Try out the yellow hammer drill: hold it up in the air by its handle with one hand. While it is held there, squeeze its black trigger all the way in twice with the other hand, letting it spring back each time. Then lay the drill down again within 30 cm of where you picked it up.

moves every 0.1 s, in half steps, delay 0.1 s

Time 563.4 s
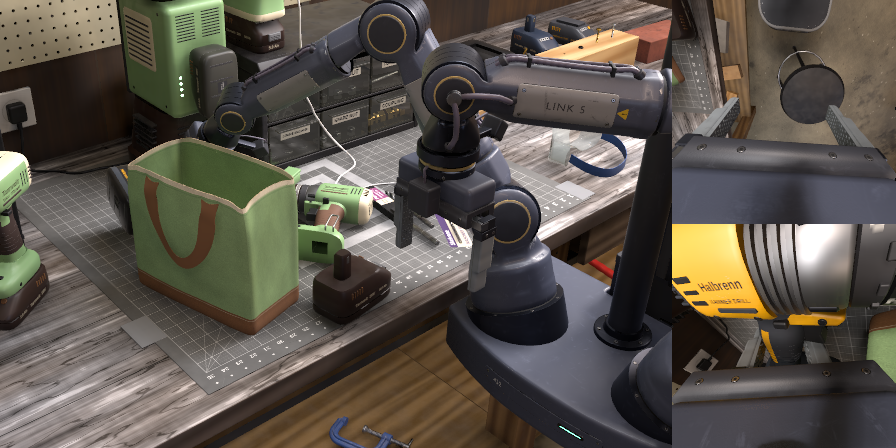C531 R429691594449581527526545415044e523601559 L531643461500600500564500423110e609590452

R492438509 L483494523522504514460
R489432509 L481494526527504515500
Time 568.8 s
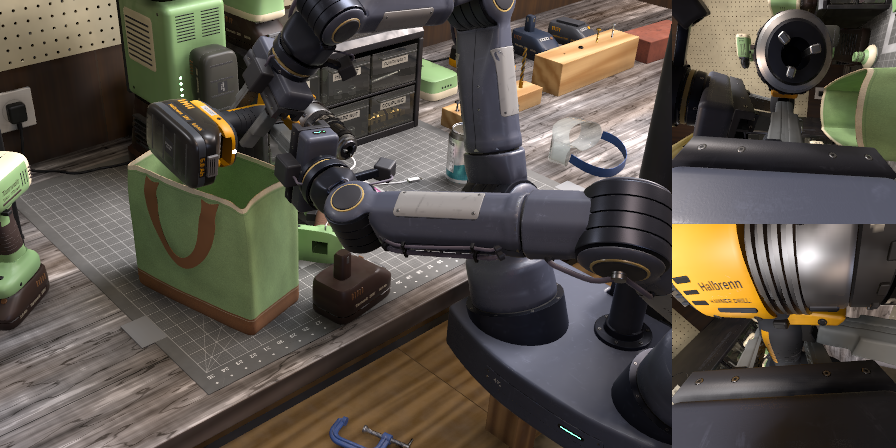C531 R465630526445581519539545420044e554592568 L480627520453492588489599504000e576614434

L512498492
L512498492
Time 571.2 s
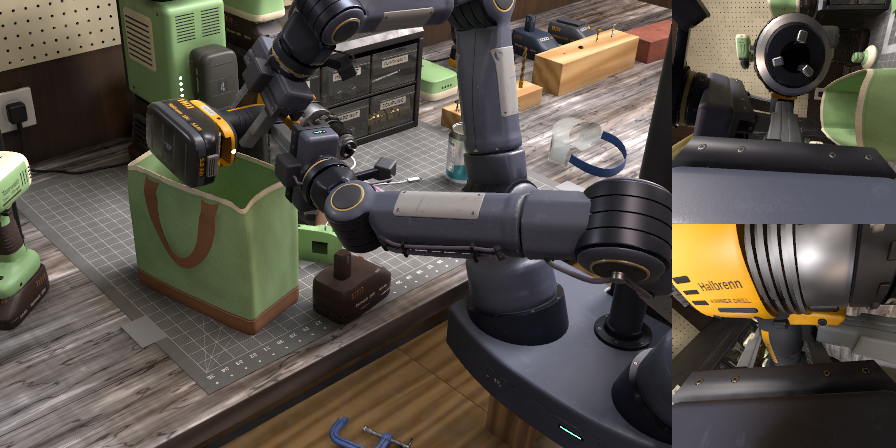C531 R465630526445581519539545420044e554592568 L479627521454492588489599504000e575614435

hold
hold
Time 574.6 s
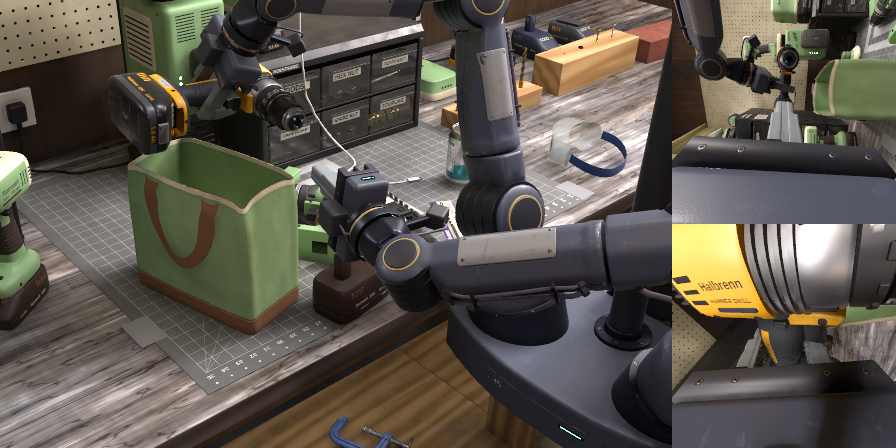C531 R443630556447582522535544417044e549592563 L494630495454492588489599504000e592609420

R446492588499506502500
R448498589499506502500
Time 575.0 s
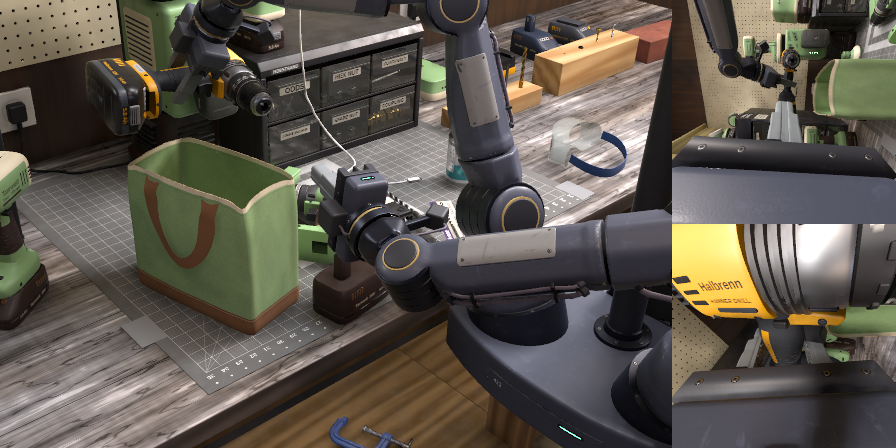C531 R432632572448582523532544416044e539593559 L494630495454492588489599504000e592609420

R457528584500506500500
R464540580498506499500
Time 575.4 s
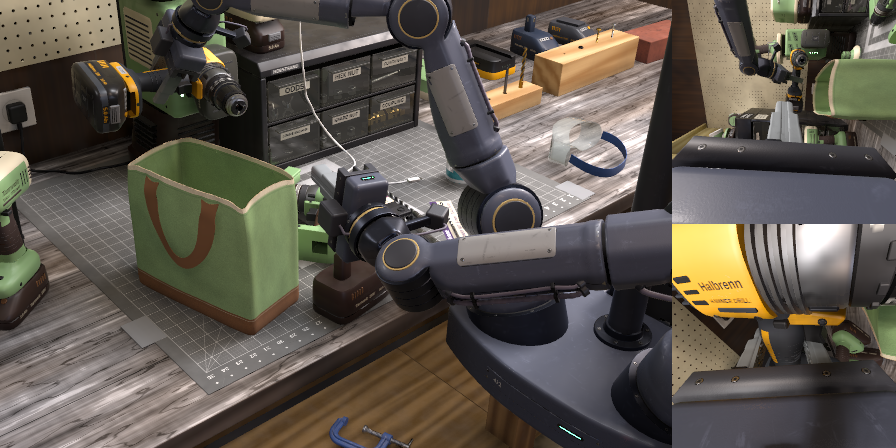C531 R422642589449582525530544415044e528598558 L494630495454492588489599504000e592609420

R501578545498504499500
R512584529498504499500
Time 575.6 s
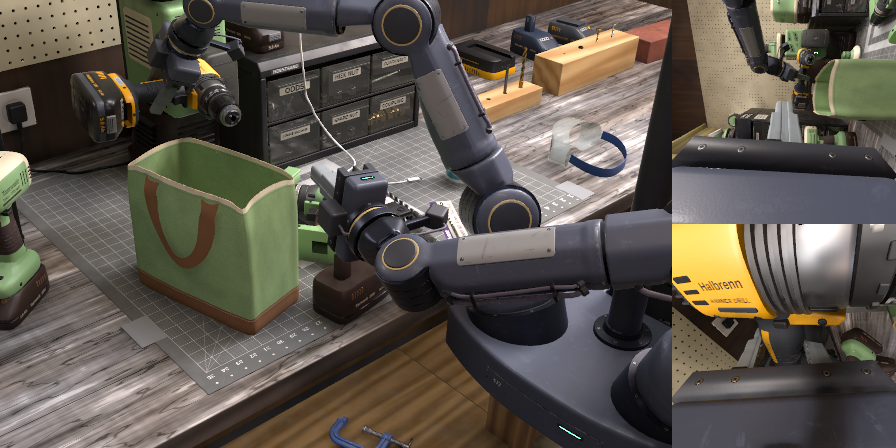C531 R419653596449582526529544415044e525600559 L494630495454492588489599504000e592609420

R523590509498504499500
R529588496
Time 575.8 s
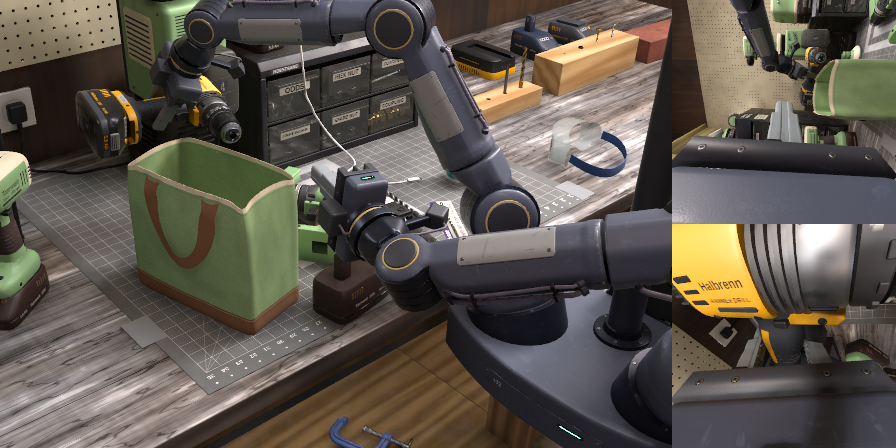C531 R420661598450582526528544415044e525600559 L494630495454492588489599504000e592609420

R534584487
R535576483
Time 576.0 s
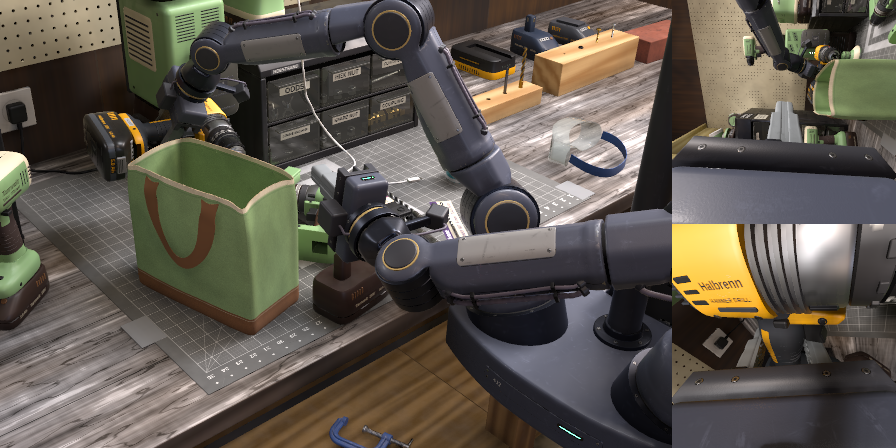C531 R422672597450582527527544415044e524600559 L494630495454492588489599504000e592609420

R532572477497502497500
R527564478
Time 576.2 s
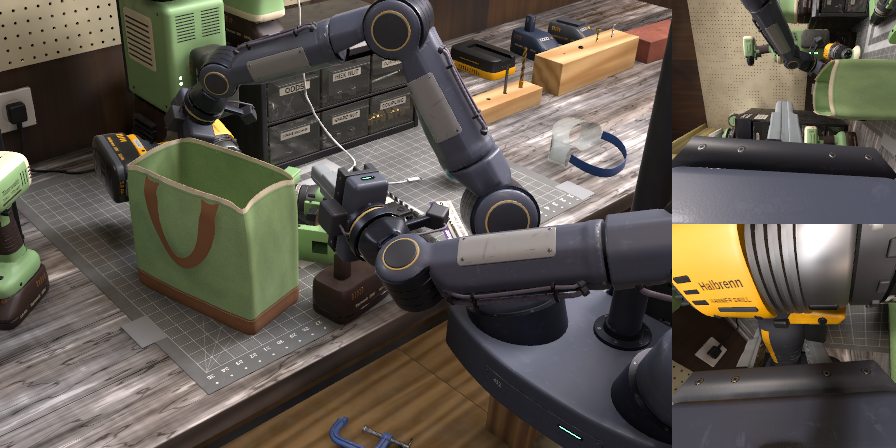C531 R425681596450582527527544415044e524601559 L494630495454492588489599504000e592609420

R516556482
R506548490
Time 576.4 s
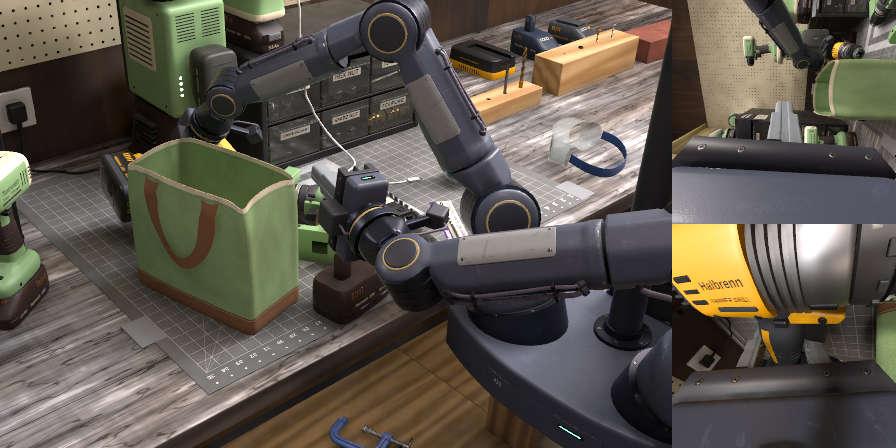C531 R427689594450582527527544414044e521602558 L494630495454492588489599504000e592609420

R497540495
R493534499
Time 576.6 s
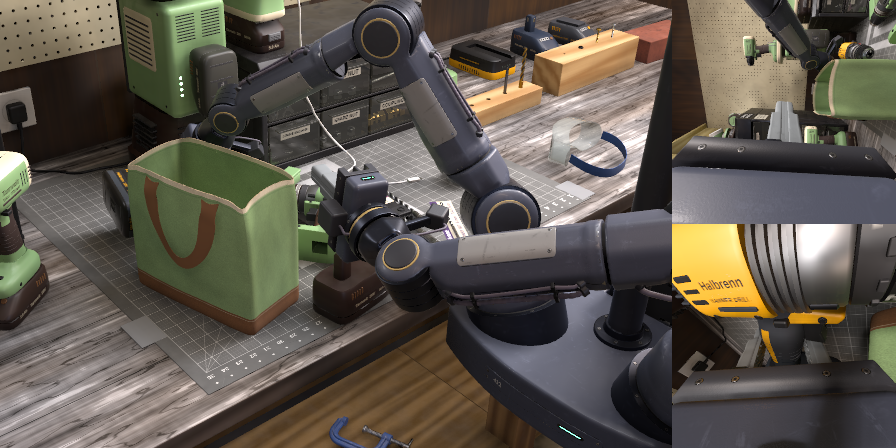C531 R426696593450582526527544414044e518604558 L494630495454492588489599504000e592609420

R491524498
R497516497
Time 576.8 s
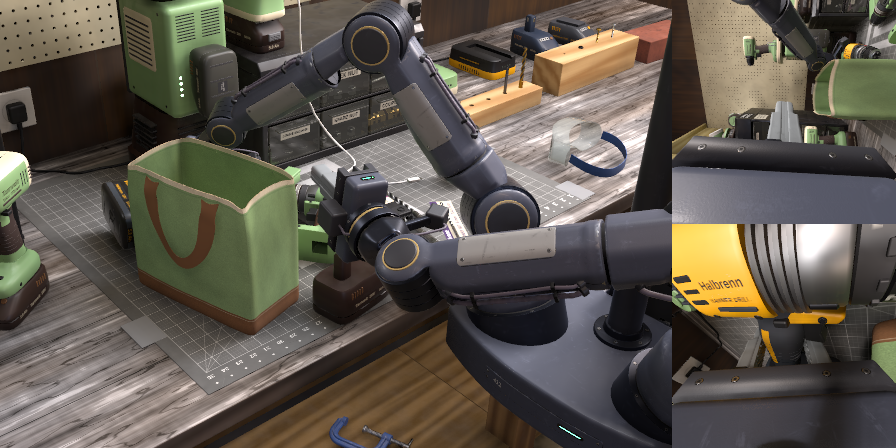C531 R425700594450583526527544414044e515607558 L494630495454492588489599504000e592609420

R503510497
R504502498
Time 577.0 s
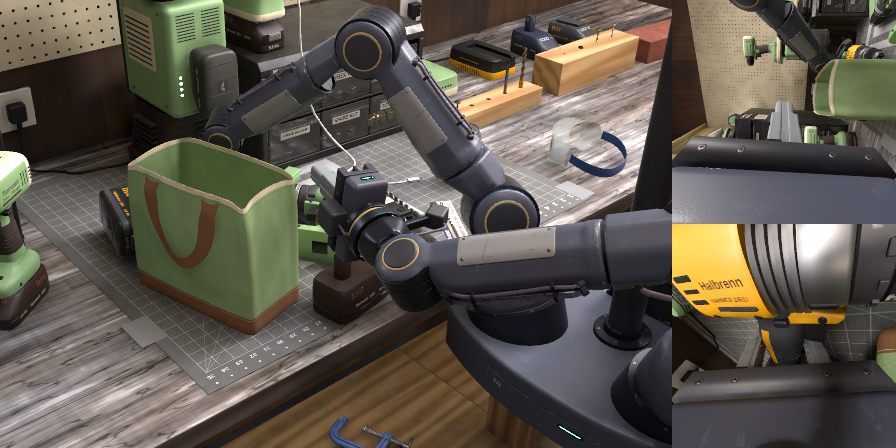C531 R424704594450583526527544414044e513608558 L494630495454492588489599504000e592609420

hold
R505488497
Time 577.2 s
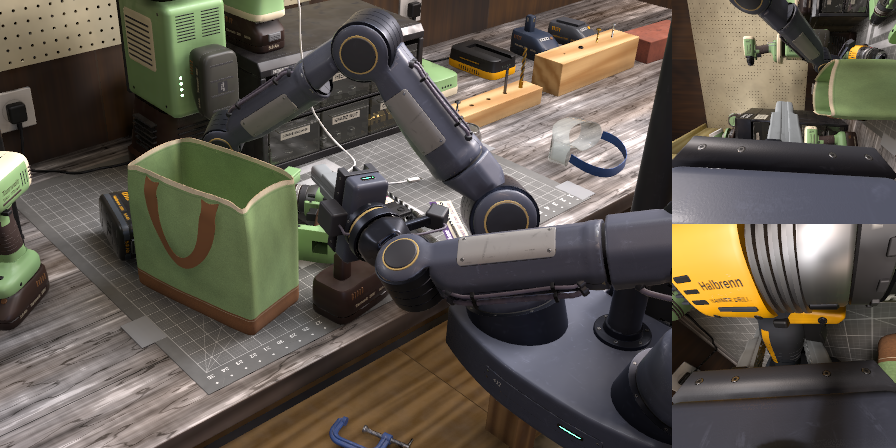C531 R424705594450583526527543414044e513608558 L494630495454492588489599504000e592609420

hold
hold
R503498500502500501512
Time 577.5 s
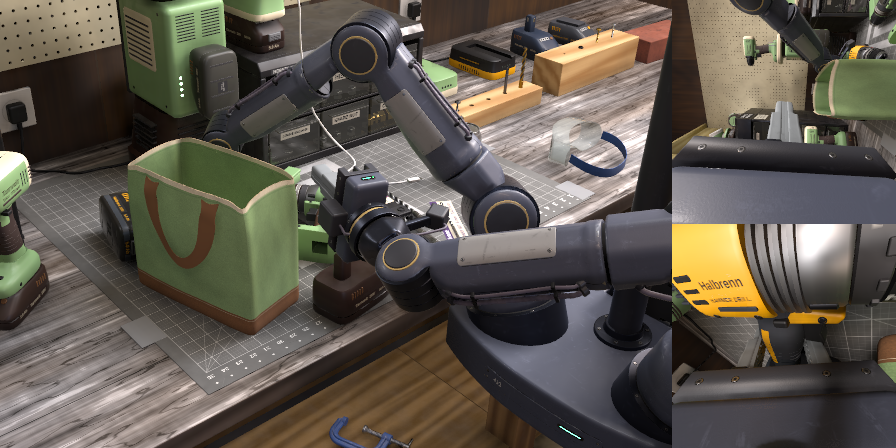C531 R424705594450583526527543414044e513608558 L494630495454492588489599504000e592609420

hold
R504498498500500500500
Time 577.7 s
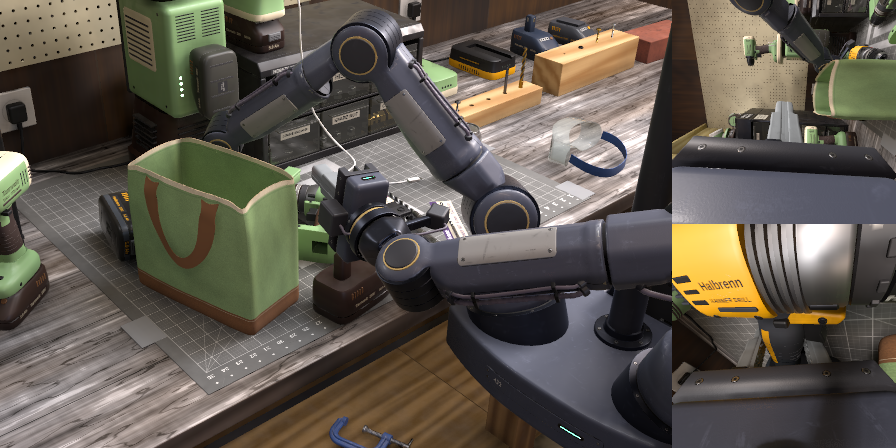C531 R423705594450582526527544414044e512609558 L494629495454492588489599504000e592609420

hold
hold
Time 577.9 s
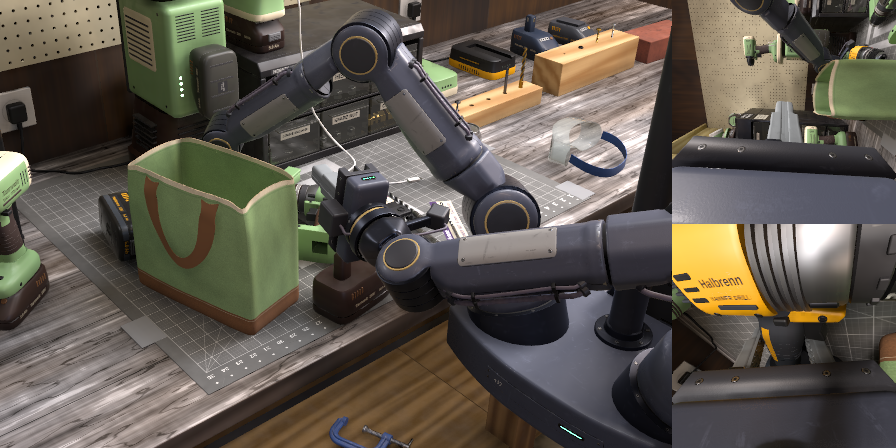C531 R423704593449582526526544414056e512608558 L494630495454492588489599504000e592609420

hold
R508494496
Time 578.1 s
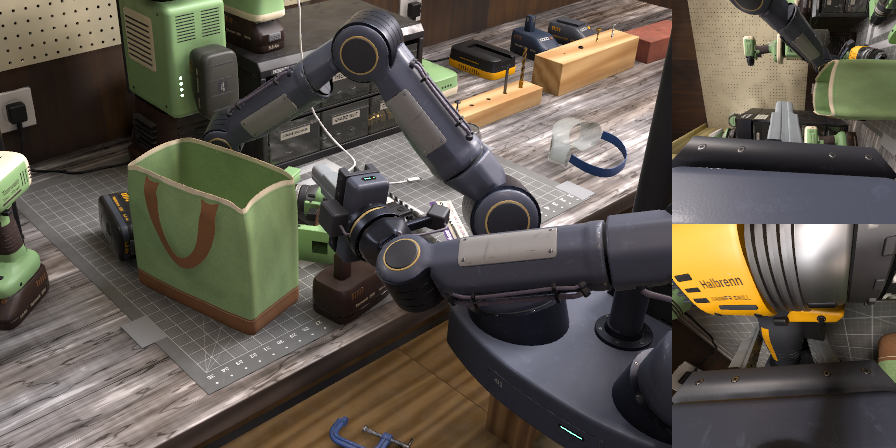C531 R423705593450582526527544414056e512609558 L494630495454492588489599504000e592610420

R513478490
R520460486500500500508
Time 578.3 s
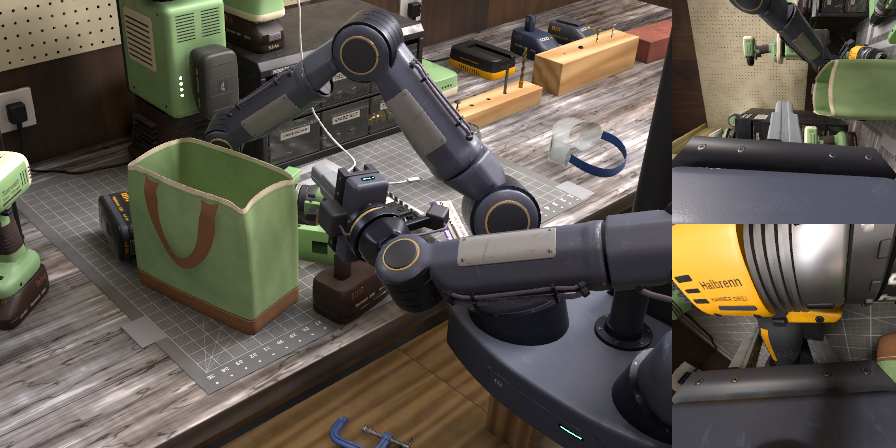C531 R424703593450582526527544414056e514607557 L494630495454492588489599504000e592610420

R527446481
R537436484
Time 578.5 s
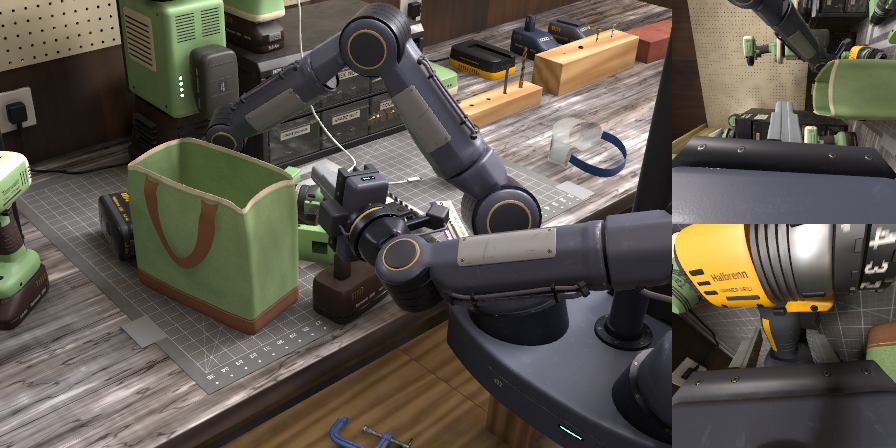C531 R427698591450582526527544414056e518604556 L494630495454492588489599504000e592610420

R551426493
R561424505
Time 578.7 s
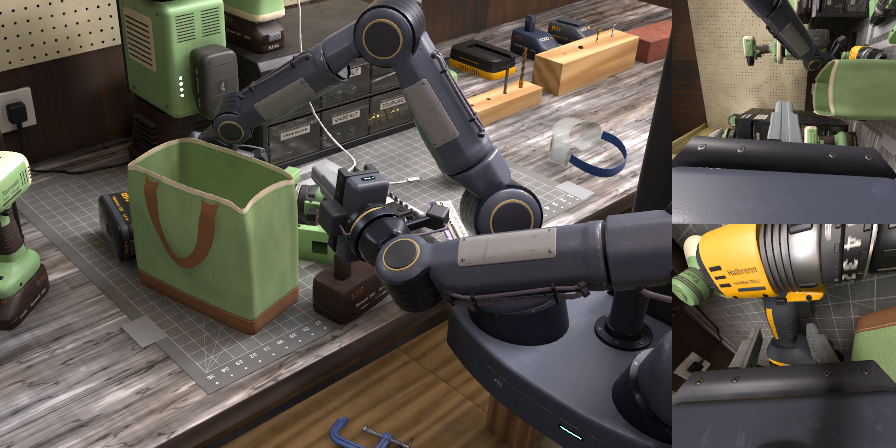C531 R431691590450582526527544414064e524600557 L494630495454492588489599504000e592610420

R565428513
R559438514
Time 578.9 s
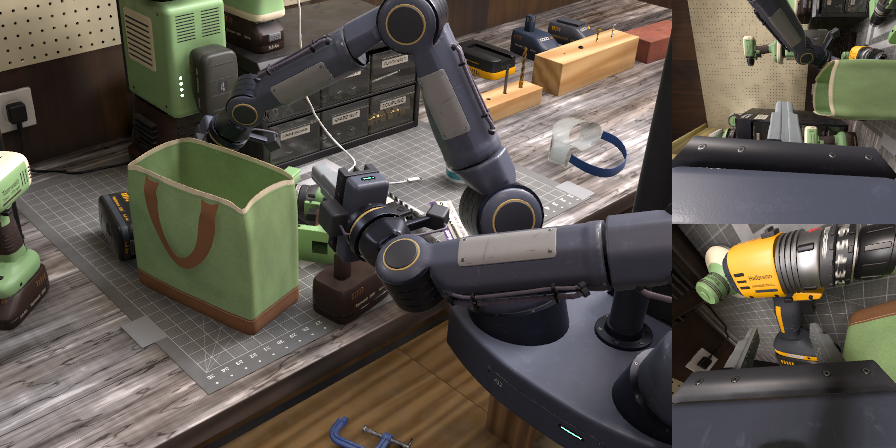C531 R439682592450582526526544414064e533596558 L494629495454492588489599504000e592610420

R551448514
R536462510
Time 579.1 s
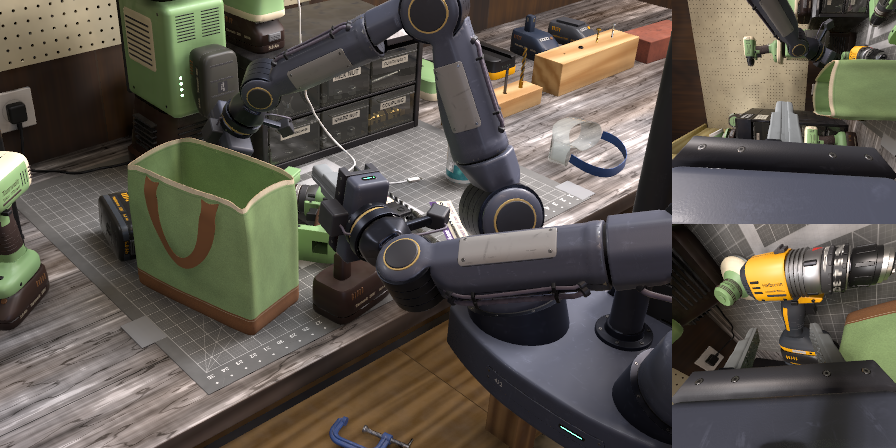C531 R443678593450582526527544414064e540593560 L494629495454492588489599504000e592610420

R519480506
hold
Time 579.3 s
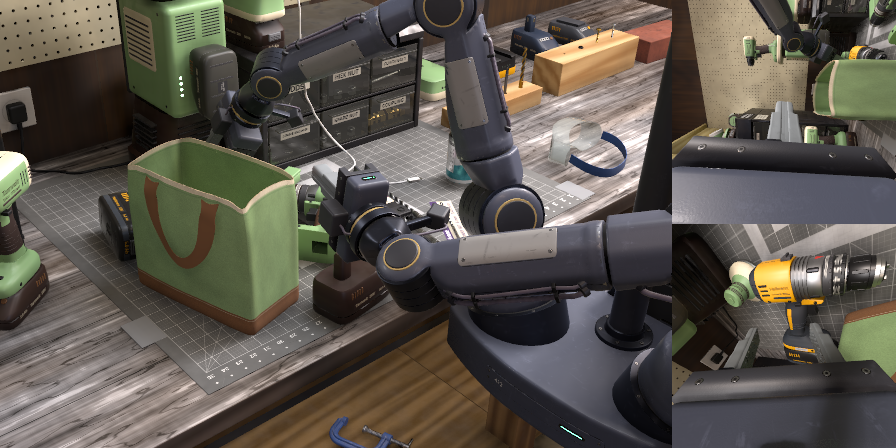C531 R445676593450582526527544414064e543593561 L494629495454492588489599504000e592610420

hold
hold
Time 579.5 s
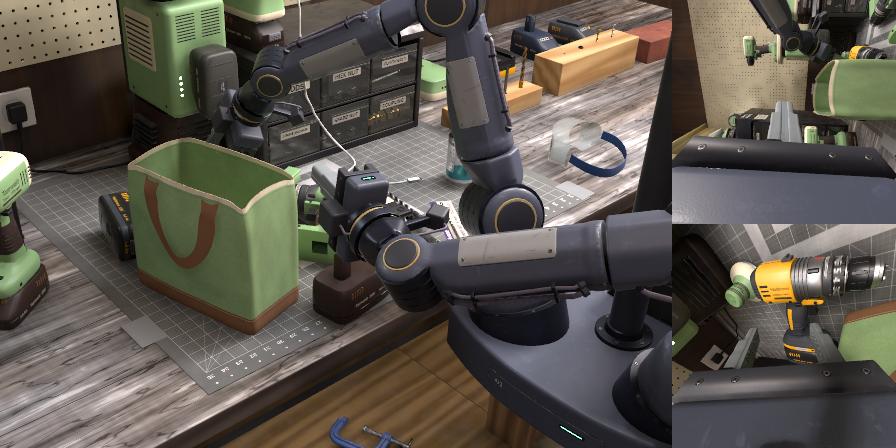C531 R445676593450583526527544414064e543593561 L494630495454492588489599504000e592610420

hold
hold
R500496500
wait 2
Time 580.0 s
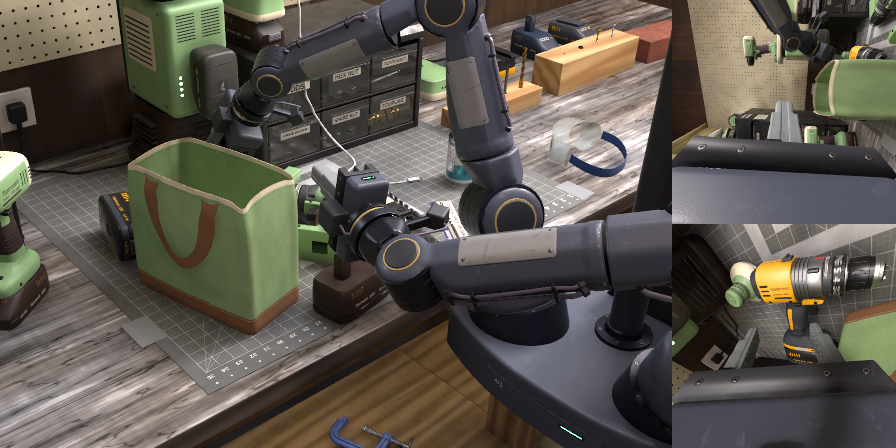C531 R445676593450582526527544414064e542593561 L494629495454492588489599504000e592610420

hold
hold
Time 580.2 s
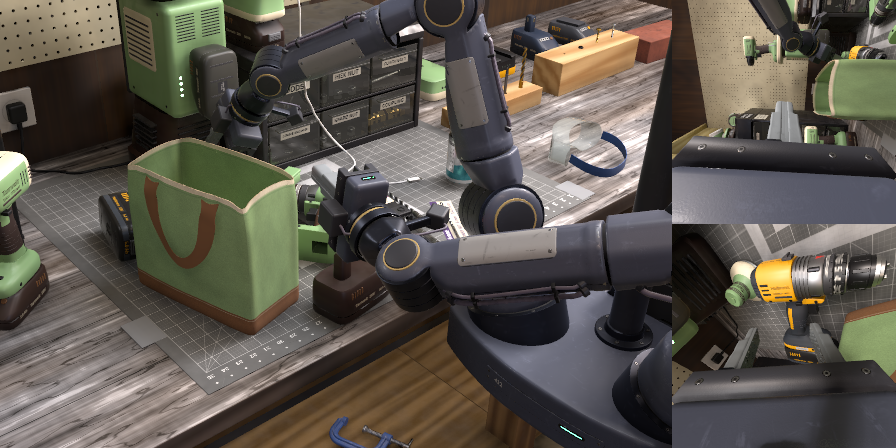C531 R444676593450583526527544414064e542593561 L494630495454492588489599504000e592610420

hold
hold
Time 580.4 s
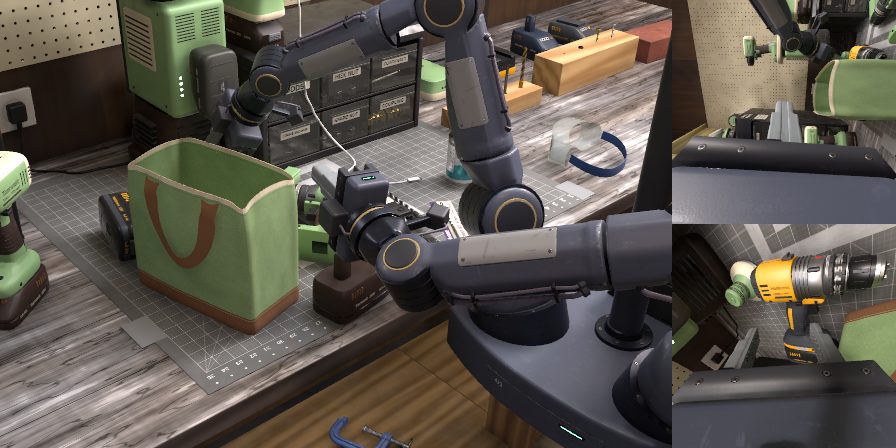C531 R444676593450583526527544414064e542593561 L494629495454492588489599504000e592610420

hold
hold
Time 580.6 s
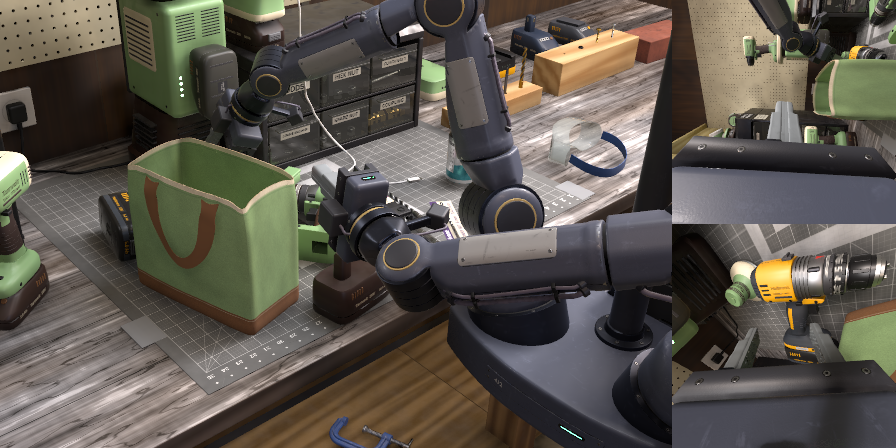C531 R444676593450583526527544414064e542593561 L494629495454492588489599504000e592610420

hold
hold
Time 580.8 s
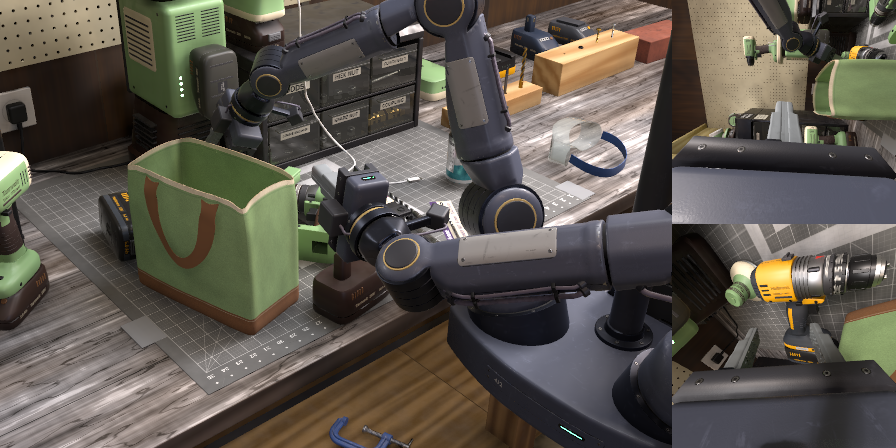C531 R444676593450583526527544414064e542593561 L494629495454492588489599504000e592610420

done
